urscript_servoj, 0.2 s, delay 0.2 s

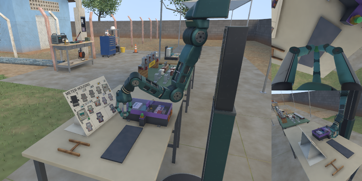R joints -36 11 110 -23 -88 -149, 428 204 130, 0 0 -100, -100 1 0, 11, tips 0 -15 152, 12 7 151, -12 7 151. Torso joints 795. Base. Camera 7 1110 646, 34 -88 -34, -93 -36 0
servoj([-0.6336, 0.2007, 1.9249, -0.3968, -1.5329, -2.6003])
rq_move(236)
set_thumb([0.000, -0.015, 0.152])
set_index([0.012, 0.007, 0.151])
set_middle([-0.012, 0.007, 0.151])
set_torso([0.795])
set_base([0.000, 0.000, 0.0000])

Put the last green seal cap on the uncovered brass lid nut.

servoj([-0.3983, 0.0694, 2.1551, -0.5372, -1.7220, -2.4647])
rq_move(255)
set_thumb([0.000, -0.002, 0.145])
set_index([-0.004, -0.002, 0.142])
set_middle([0.004, -0.002, 0.142])
set_base([0.000, 0.000, -0.0004])
